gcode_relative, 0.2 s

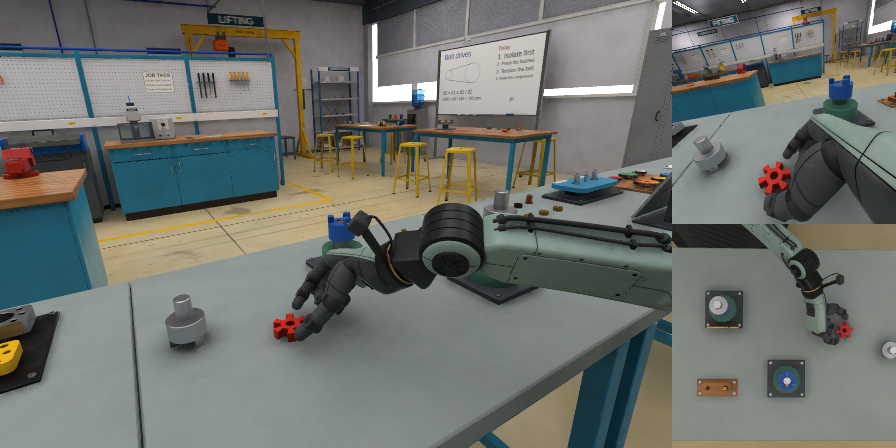R 393 603 28, 0 71 -71, 100 0 0, 40, tips 20 15 149, 20 96 150, 7 52 89, -13 48 80. Camera -106 624 336, 94 -15 -31, -17 -99 -4

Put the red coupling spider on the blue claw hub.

G91 G1 X-0.2 Y9.3 Z-7.5 A0.0 B0.0 C0.0 S35.8
M100 (thumb) 0.0 5.4 0.0
M100 (index) 0.0 -6.3 0.0
